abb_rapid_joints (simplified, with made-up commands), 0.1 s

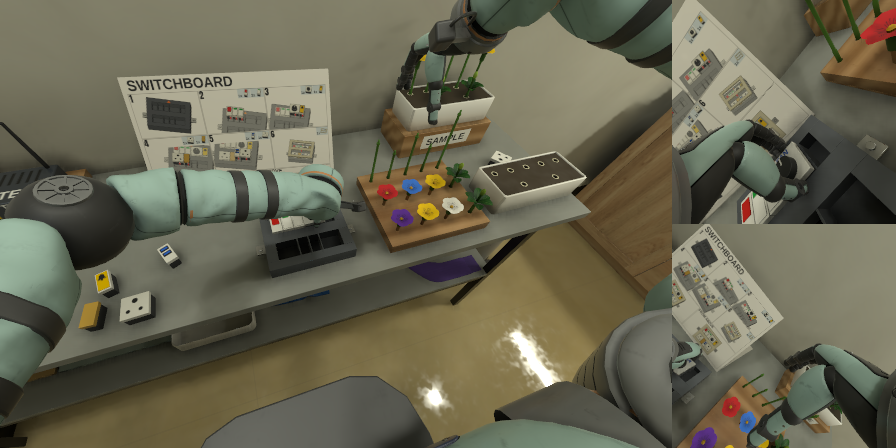R joints 84 88 -51 119 -128 95 -155, 487 -278 326, 0 0 -100, 100 0 0, 81, tips 13 -10 103, 18 89 104, 3 90 105. L joints 94 9 -94 71 73 -80 117, 529 -118 46, 0 2 -100, -100 5 0, 40, tips 14 -13 105, 17 -65 105, 3 -65 105. Torso joints 237. Base. Camera 138 -27 552, 56 -21 -80, -30 -95 4
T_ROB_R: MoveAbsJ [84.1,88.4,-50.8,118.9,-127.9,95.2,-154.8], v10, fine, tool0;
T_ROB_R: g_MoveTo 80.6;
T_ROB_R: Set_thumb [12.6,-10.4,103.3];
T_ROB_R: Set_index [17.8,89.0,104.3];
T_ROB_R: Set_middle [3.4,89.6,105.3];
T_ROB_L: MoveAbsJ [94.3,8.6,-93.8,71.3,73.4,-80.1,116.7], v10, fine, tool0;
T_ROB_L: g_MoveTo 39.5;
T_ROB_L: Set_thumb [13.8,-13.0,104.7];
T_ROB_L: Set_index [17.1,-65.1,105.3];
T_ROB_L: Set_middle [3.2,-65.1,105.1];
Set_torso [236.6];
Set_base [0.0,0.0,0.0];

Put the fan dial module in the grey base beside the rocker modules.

T_ROB_L: MoveAbsJ [94.4,8.7,-93.7,71.3,73.5,-80.1,116.5], v20, fine, tool0;
T_ROB_L: g_MoveTo 40.6;
T_ROB_L: Set_thumb [13.8,-11.8,104.6];
T_ROB_L: Set_index [17.1,-66.3,105.3];
T_ROB_L: Set_middle [3.2,-66.1,105.1];
Set_base [0.1,-0.1,0.0];
